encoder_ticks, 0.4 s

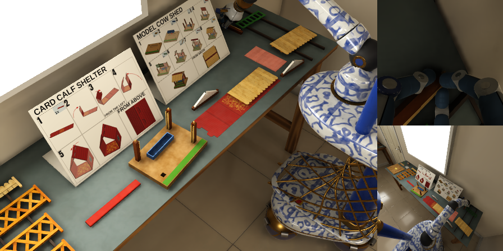R joints 0 59 -16 74 45 19 15, 760 -107 22, 55 -5 -83, 43 -84 34, 11, tips 0 -15 147, 7 4 143, -14 11 147. Torso joints 513. Base. Camera -267 1266 1207, 45 -49 -75, -74 -68 0
2047,2722,1862,2887,2556,2263,2218,11,0,-15,147,7,4,143,-14,11,147,513,0,0,2048

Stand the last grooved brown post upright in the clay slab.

2059,2672,1904,2979,2565,2210,2178,0,0,-9,144,7,4,144,-8,3,143,513,0,0,2048
